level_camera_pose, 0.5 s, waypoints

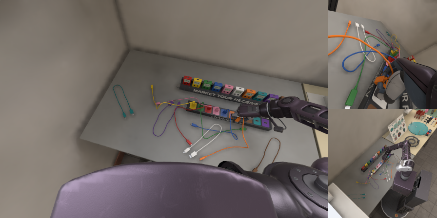R 357 594 249, -3 100 7, -96 -5 26, 6, tips 15 25 90, 15 50 92, 5 38 53, -9 36 47, -19 35 43. Base. Head 0 63. Camera 1434, 0 89 45, 100 0 0
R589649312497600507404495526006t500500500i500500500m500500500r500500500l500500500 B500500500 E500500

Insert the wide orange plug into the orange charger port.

R589646312496600505404495526000t500509496i502491495 E501500
